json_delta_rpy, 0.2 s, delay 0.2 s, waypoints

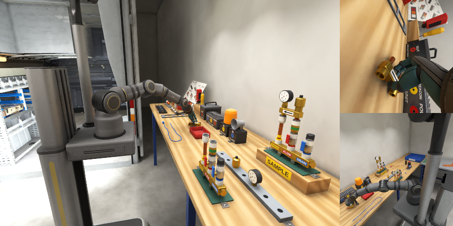R 625 357 21, 34 -24 -91, 56 83 -1, 19, tips 13 23 104, 20 54 105, 6 54 105. Base. Camera 192 -828 447, 19 94 -27, 98 -20 -1

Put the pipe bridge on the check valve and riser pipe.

{"arm": {"position": {"x": -15.8, "y": -27.4, "z": 70.0}, "rotation": {"roll": -4.2, "pitch": -2.0, "yaw": 3.7}, "grip": 0.05, "thumb": {"thumb_x": 1.8, "thumb_y": 20.3, "thumb_z": -6.8}, "index": {"index_x": -1.5, "index_y": -10.1, "index_z": -3.1}, "middle": {"middle_x": -0.7, "middle_y": -10.1, "middle_z": -4.1}}, "base": {"forward": 0.0, "left": 0.5, "turn_left": 0.0}}
